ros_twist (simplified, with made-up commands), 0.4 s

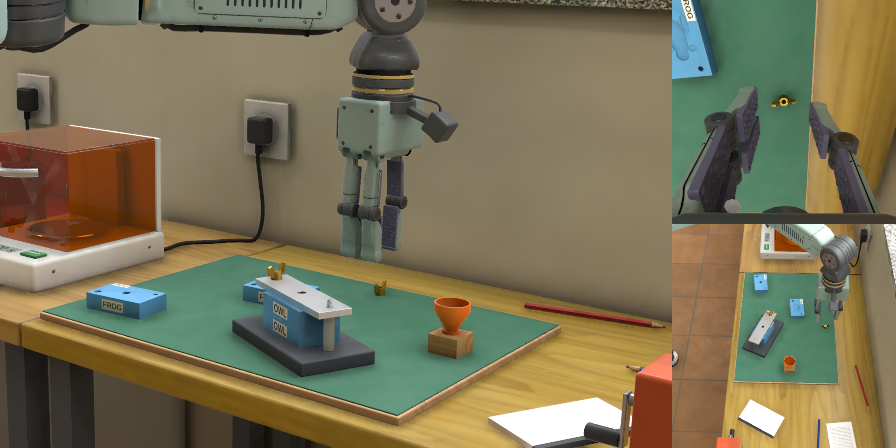R 851 57 71, 0 1 -100, 98 19 0, 42. Camera 52 -766 346, 65 72 -22, 75 -66 3

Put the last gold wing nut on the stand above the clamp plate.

twist: {linear: {x: 0.001, y: -0.002, z: -0.067}, angular: {x: 0.00, y: 0.00, z: -0.02}}
gripper: {position: 0.042}
